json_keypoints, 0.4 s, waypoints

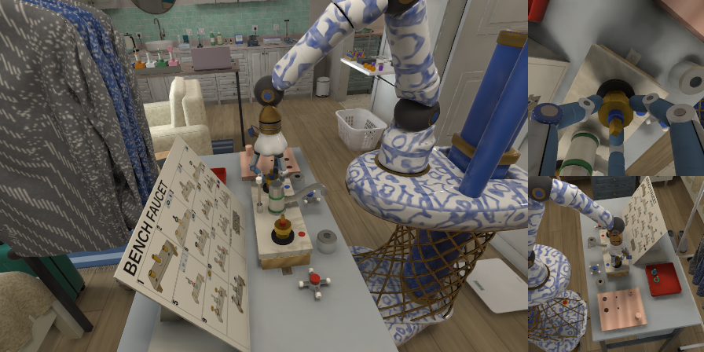R 469 86 101, 0 1 -100, -98 -19 0, 34, tips 0 -25 146, 21 13 146, -21 13 146. Base. Camera 446 729 536, 6 -83 -56, -100 -4 -4
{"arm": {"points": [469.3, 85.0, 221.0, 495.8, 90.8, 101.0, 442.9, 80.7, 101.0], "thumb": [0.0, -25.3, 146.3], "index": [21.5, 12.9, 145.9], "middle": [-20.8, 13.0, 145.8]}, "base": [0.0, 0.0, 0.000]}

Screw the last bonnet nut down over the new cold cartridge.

{"arm": {"points": [468.7, 85.4, 219.4, 487.7, 83.6, 99.3, 449.0, 88.9, 99.5], "thumb": [0.0, -12.9, 141.5], "index": [5.0, 4.8, 138.3], "middle": [-6.5, 4.1, 139.0]}, "base": [0.2, -0.1, 0.000]}
